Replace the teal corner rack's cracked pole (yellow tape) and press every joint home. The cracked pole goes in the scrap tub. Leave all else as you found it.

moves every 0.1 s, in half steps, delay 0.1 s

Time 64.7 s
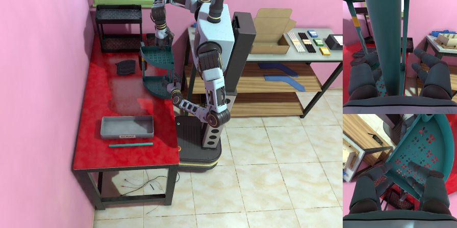C553 R503735552519598505435517426030t518477631i519523631m481524631r481477631e501694623 L514785537474503597597500526055t518536631i519464631m481464631r481536631e573748434

R469500508490454497500e504480509 L507498450
R467502508489454498500 L511498440
R469500508489452498500 L515496432
R469500508489452498500 L518496424501500502500
R469500508490452497500 L522498419
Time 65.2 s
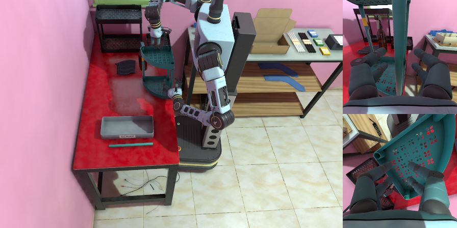C553 R496736553520598504464511407030t518477631i519523631m481524631r481477631e502692625 L516785525474503597597500526055t518536631i519464631m481464631r481536631e576743428

R467500508490454497500 L523498416
R467502508490454497500 L525498415e532458477
R469502508490454497500 L521498421e530462482
R469502508489454498500 L521498432
R469500508489454498500e497486499 L517498449
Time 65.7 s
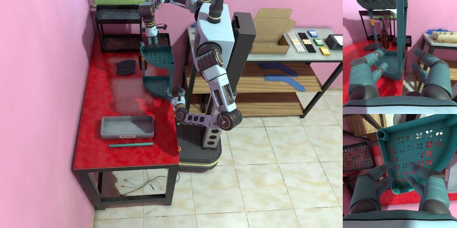C553 R488736555521598503498504400030t518477631i519523631m481524631r481477631e501694625 L520784508474503597597500526055t518536631i519464631m481464631r481536631e582734422

R467500508489454498500e499482498 L512498463
R467500508490454497500e496484495
R467500508490454497500
R469502510490454497500
R469500510489452498500 L502500499
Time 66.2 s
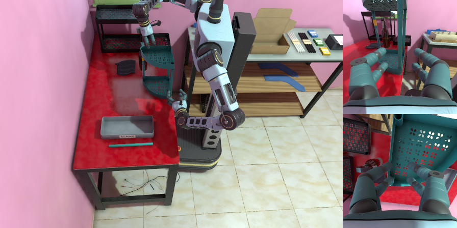C553 R482736557522597503529496404030t518477631i519523631m481524631r481477631e501692624 L522784501474503597597500526055t518536631i519464631m481464631r481536631e584731420

R469500510489452498500
R469502508489454498500
R467504508489454498500
R466508507489456498500
R468510506487462499500
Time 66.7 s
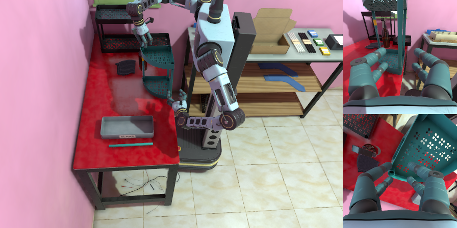C553 R474737558524597502562487422030t518477631i519523631m481524631r481477631e500693622 L522784501474503597597500526055t518536631i519464631m481464631r481536631e584731420

R474514504487468501500
R479514502489476500500
R487512501494484500500
R494508500
hold
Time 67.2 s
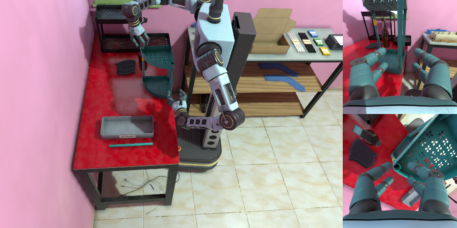C553 R469740559525597500576481438030t518477631i519523631m481524631r481477631e499695621 L522784501474503597597500526055t518536631i519464631m481464631r481536631e584731420

hold
hold
R505508502498500501500
R507518502
R511534502
R513542501t500505500i500496500m500496500r500505500
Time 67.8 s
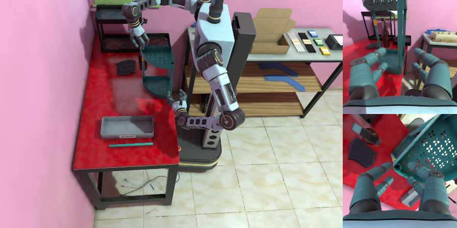C553 R469741559524597499576480438030t518477631i519523631m481524631r481477631e499696621 L522784501474503597597500526055t518536631i519464631m481464631r481536631e584731420

R511540500e508510510
R509532501t500505500i500496500m500496500r500505500
R506518500499500503500t500505500i500496500m500496500r500505500
Rt500505500i500496500m500496500r500505500
Rt500505500i500496500m500496500r500505500
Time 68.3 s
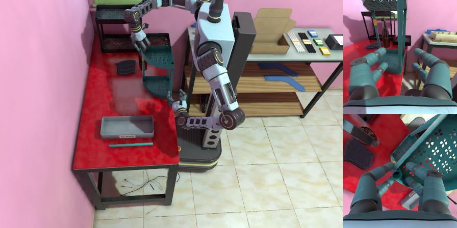C553 R470749559524597499576481438021t518483631i519519631m481520631r481482631e500699622 L522784501474503597597500526055t518536631i519464631m481464631r481536631e584730420

Rt500503500i500496500m500496500r500505500
Rt500499500i500496500m500496500r500505500
Ri500496500m500501500r500505500
R503498501i500496501r500501500
R503496501i500496501
R503490501i500496500
